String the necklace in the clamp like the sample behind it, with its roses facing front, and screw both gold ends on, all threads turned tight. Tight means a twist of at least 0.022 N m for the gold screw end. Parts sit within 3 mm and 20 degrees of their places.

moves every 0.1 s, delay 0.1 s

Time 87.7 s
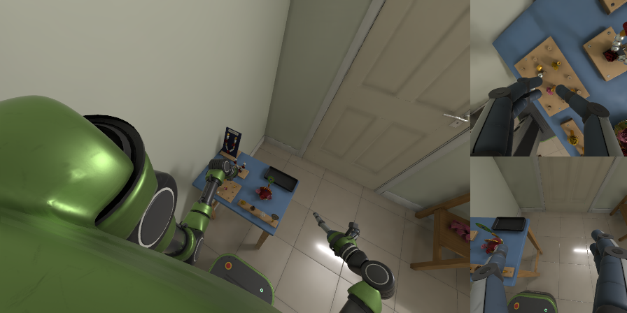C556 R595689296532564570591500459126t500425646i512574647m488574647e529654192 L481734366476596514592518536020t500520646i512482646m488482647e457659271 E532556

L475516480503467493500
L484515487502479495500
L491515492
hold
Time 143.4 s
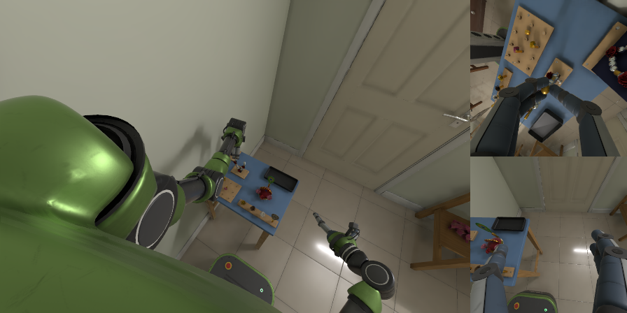C556 R595689296532564570591500459126t500425646i512574647m488574647e528654192 L499719398495595470513531594001t500509645i512492647m488491647e472644318 E532556

Lt500508501i500492500m500494500
Lt500508501i500492500m500493500
Li500492501m500494501
L499498499t500502500i500497500m500497500
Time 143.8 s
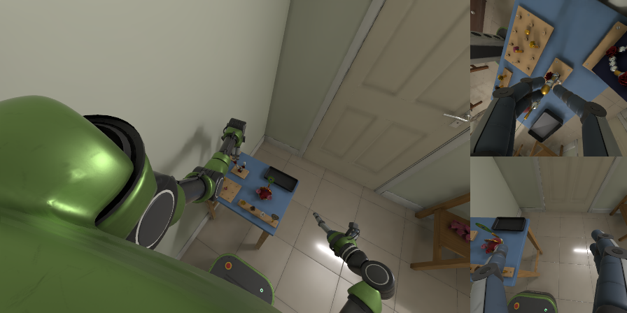C556 R595689296532564570591500459126t500425646i512574647m488574647e528654192 L499719398495595470512531594015t500517646i512485647m488485646e472644318 E532556

Lm500499500
Lm500501500
hold
L500499499500498500500
L499499499500492500500
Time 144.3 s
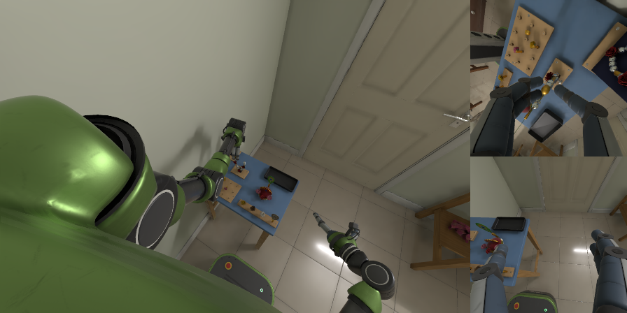C556 R595689296532564570591500459126t500425646i512574647m488574647e528654192 L498719398495595470512531594017t500518646i512483647m488483647e472644318 E532556

L499499499500483500500
L498499499500471500500
L497499498500460500500
L496499498500448500500
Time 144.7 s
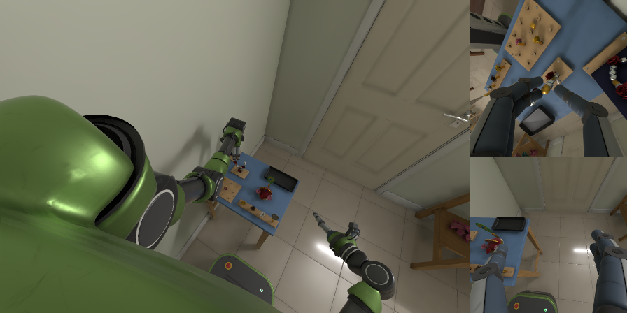C556 R595689296532564570591500459126t500425646i512574647m488574647e528654192 L498719398502595469492531595017t500518646i512483647m488484647e472644318 E532556

L495499497500439500500
L496499497501433500500
L496499496501431501500
L497499496500430501500
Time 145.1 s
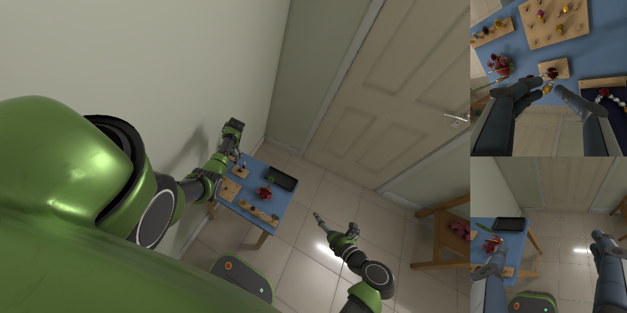C556 R595689296532564570591500459126t500425646i512574647m488574647e528654192 L497719397522595477435531569017t500518646i512483647m488484647e471645317 E532556

L497499495500430501500
L498499495500430501500
L499499495500430501500
L500499495500430501500
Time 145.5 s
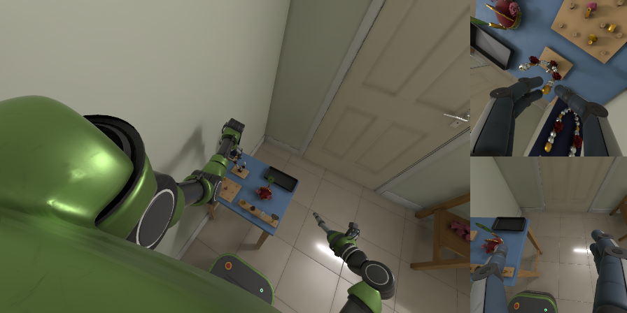C556 R595689296532564570591500459126t500425646i512574647m488574647e528654192 L497719396531595499405531502017t500518646i512483647m488484647e471646315 E532556

L501499495500430501500
L502500495500430501500
L502500495500430500500
L503499495500430500500
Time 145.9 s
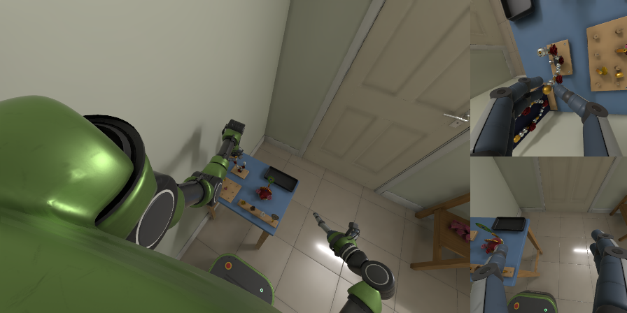C556 R595689296532564570591500459126t500425646i512574647m488574647e528654192 L498719396522595522432531434017t500518646i512483647m488484647e471646314 E532556

L503499496500430500500
L504499497499430500500
L503499498499430500500
L504499499499430500500
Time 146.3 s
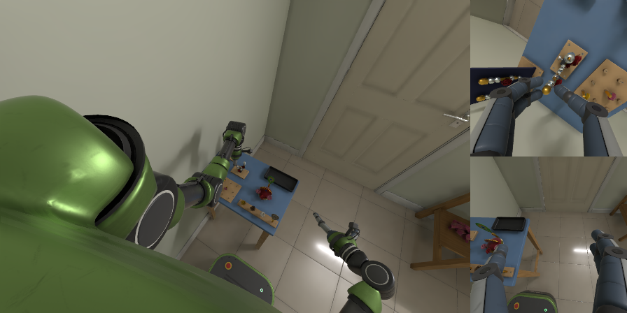C556 R595689296532564570591500459126t500425646i512574647m488574647e528654192 L499719395500595531499531405017t500518646i512483647m488484647e471647314 E532556

L504499500500430500500
L504499501500430500500
L503499502500430500500
L502499502500430499500
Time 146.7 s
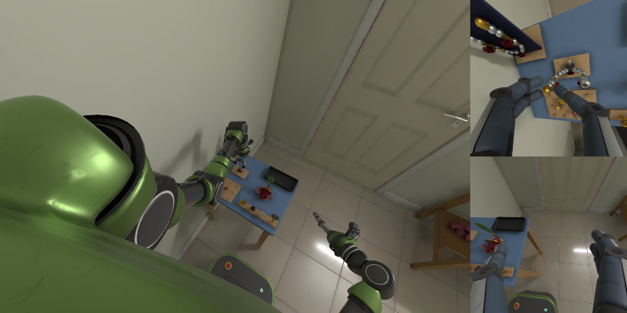C556 R595689296532564570591500459126t500425646i512574647m488574647e528654192 L499719396477595522566532432017t500518646i512483647m488484647e472646315 E532556

L502499503500431499500
L501499502501436499500
L501499502501444500500
L500499501501455500500
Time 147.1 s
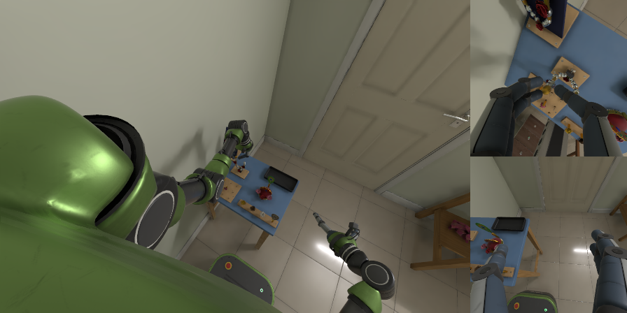C556 R595689296532564570591500459126t500425646i512574647m488574647e528654192 L500719397469595501595531496017t500518646i512483647m488484647e472645316 E532556

L500499501500465500500
L500499500500478499500
hold
hold
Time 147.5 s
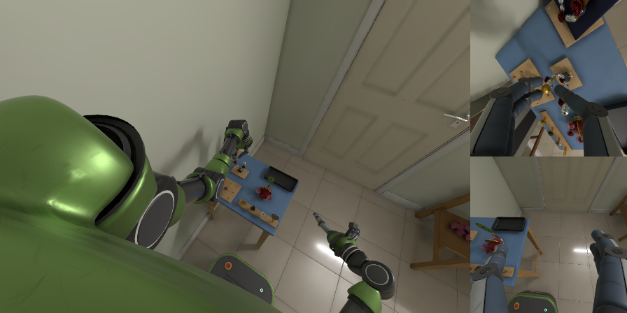C556 R595689296532564570591500459126t500425646i512574647m488574647e528654192 L500719397471595489590531531017t500518646i512483647m488484647e472644317 E532556

hold
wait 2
Lt500495500i500505500m500505500
hold
Lt500495500i500505500m500505500
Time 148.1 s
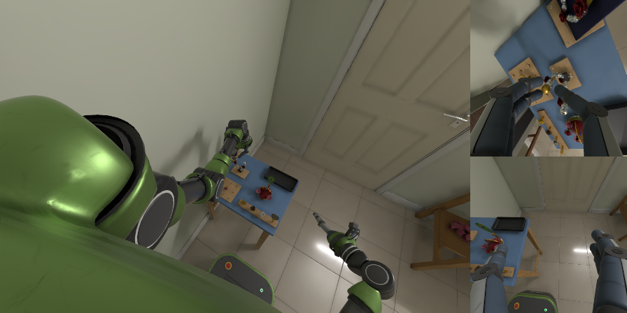C556 R595689296532564570591500459126t500425646i512574647m488574647e528654192 L500719397471595489589531533016t500517646i512484647m488484647e472645317 E532556

Lt500495500i500505500m500505500
Lt500495500i500505500m500505500
Lt500495500i500505500m500501500
Lt500499499i500501499m500502499
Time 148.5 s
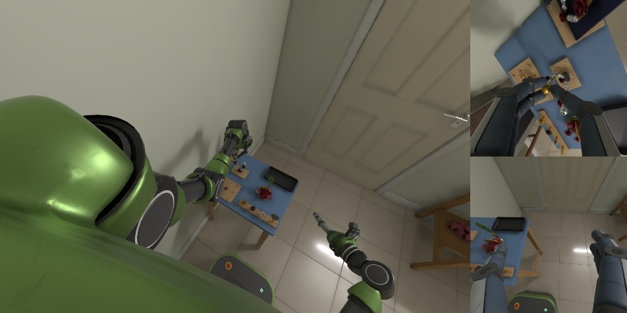C556 R595689296532564570591500459126t500425646i512574647m488574647e528654192 L500719397471595489589531533004t500511646i512489647m488490647e472645317 E532556

Lt500496498i500503498m500504498
Lt500495497i500504498m500505498
Li500505498
Lt500495498
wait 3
L500499499500504500500
L500499498500511500500
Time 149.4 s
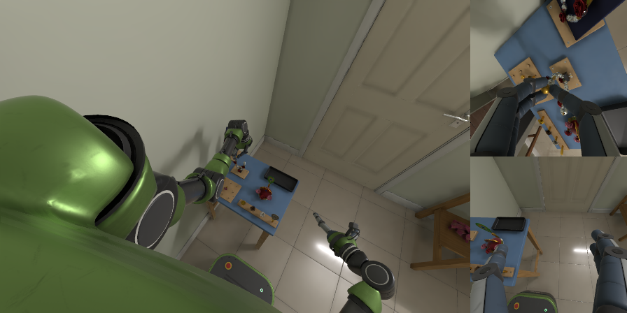C556 R595689296532564570591500459126t500425646i512574647m488574647e528654192 L500719397471595489589531533002t500509645i512490646m488491647e472645317 E532556

L500499497500521500500
L500499496500532500500
L500499496500543500500
L499499495500553500500
